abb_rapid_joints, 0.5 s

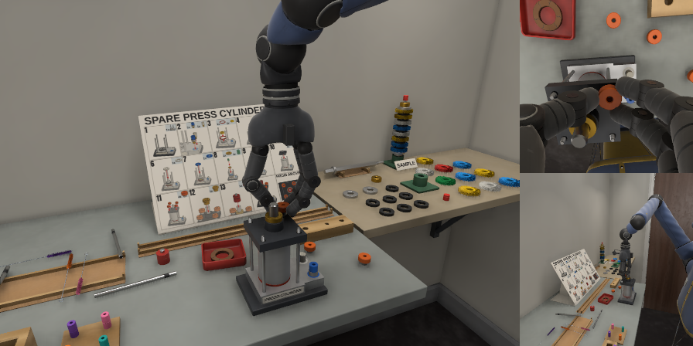R joints 146 14 -114 118 -55 44 -64, 548 64 960, 0 0 -100, -18 -98 0, 12, tips 0 -18 176, 15 19 178, -15 15 177. Torso joints 385. Base. Camera 56 308 1234, 86 -36 -36, -39 -92 -2
MoveAbsJ [146.4,14.3,-114.2,118.0,-55.2,44.1,-64.2], vmax, fine, tool0;
g_MoveTo 12.1;
Set_thumb [0.0,-18.1,176.3];
Set_index [15.2,18.6,177.8];
Set_middle [-15.2,14.6,177.2];
Set_torso [385.5];
Set_base [0.0,0.0,0.0];

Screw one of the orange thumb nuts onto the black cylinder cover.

MoveAbsJ [143.2,15.4,-110.5,117.5,-60.3,42.8,-22.0], vmax, fine, tool0;
g_MoveTo 0.0;
Set_thumb [0.0,-3.8,170.7];
Set_index [15.2,5.0,172.9];
Set_middle [-15.2,7.5,174.7];
Set_base [0.1,0.0,0.0];
